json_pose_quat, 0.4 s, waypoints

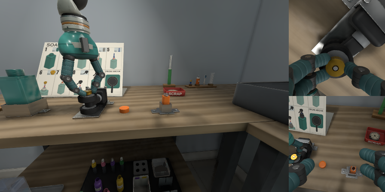R 408 101 297, 57 49 -65, 65 -76 0, 60, tips 0 -39 145, 12 38 146, -12 39 146. L 384 313 77, 1 0 -100, 95 -31 1, 16, tips 0 17 145, 12 -16 146, -12 -16 146. Base. Head 24 17. Camera 180 38 147, 88 39 -29, 40 -91 0
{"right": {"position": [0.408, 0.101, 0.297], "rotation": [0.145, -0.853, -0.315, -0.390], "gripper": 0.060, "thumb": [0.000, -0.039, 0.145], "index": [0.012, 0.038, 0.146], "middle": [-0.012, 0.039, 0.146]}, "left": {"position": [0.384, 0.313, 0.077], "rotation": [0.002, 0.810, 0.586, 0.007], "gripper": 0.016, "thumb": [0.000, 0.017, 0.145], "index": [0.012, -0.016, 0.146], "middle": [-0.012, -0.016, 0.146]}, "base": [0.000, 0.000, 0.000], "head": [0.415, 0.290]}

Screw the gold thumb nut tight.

{"right": {"position": [0.408, 0.101, 0.298]}, "left": {"position": [0.384, 0.313, 0.079], "rotation": [0.003, 0.769, 0.639, 0.007], "gripper": 0.024, "thumb": [0.000, 0.021, 0.145], "index": [0.012, -0.020, 0.146], "middle": [-0.012, -0.020, 0.146]}, "base": [-0.001, 0.000, 0.000], "head": [0.421, 0.286]}
